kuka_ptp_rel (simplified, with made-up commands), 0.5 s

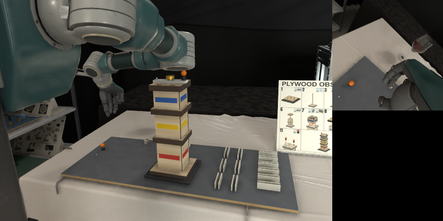R joints 73 6 -94 85 38 -75 80, 557 153 195, -2 -1 -100, 99 13 -2, 28, tips 15 25 124, 23 68 125, 7 68 125, -10 40 66, -21 39 60. Torso joints 756. Base. Camera -336 -407 498, 90 33 -29, 33 -94 -5

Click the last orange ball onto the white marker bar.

PTP_REL {A1 -11.87, A2 -12.28, A3 1.23, A4 -23.32, A5 -9.98, A6 11.16, A7 -5.25}
GRIP(27.4)
